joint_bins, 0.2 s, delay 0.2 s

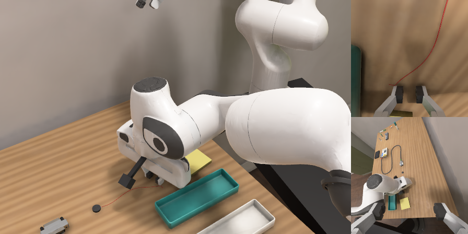R joints 36 -72 -42 161 -39 37 -151, 436 -379 374, 69 30 -66, 6 -93 -37, 80. L joints 19 52 40 88 -39 54 101, 511 -177 14, 1 0 -100, 49 -87 0, 20. Camera 715 443 756, -30 -70 -64, -92 39 0

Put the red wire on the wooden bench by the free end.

128 128 128 128 128 128 128 255 123 118 132 135 130 125 128 64
